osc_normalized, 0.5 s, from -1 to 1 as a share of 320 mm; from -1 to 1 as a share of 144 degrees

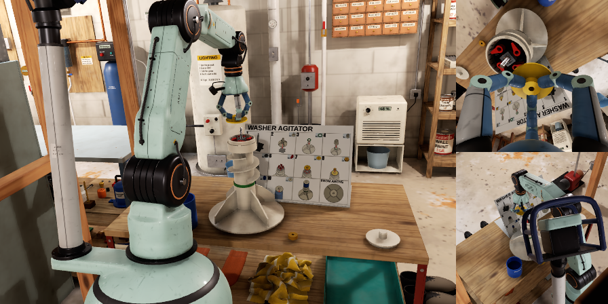R 473 -61 1069, 1 0 -100, 91 41 1, 23, tips 0 -20 132, 17 9 131, -17 9 131. Base. Camera -771 -386 1409, 90 26 -33, 26 -96 -7

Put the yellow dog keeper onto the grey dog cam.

[-0.138, -0.071, -0.011, 0.000, 0.000, 0.000, 0.89, 0.000, 0.000, 0.000, 0.000, 0.000, 0.000, 0.000, 0.000, 0.000, 0.000, 0.000, 0.000]
